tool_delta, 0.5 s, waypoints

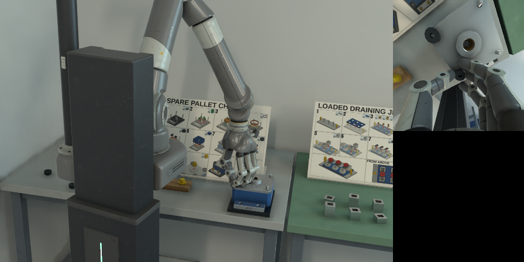R 157 727 1560, 3 100 -2, 67 -4 -74, 21, tips 0 -20 175, 30 11 176, 0 25 178, -30 13 177. Base. Camera 1575, 1 34 94, 100 -3 0

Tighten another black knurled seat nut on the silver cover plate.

R503502500500495631486t500502499i500503501m500494499r500503501 B500500500
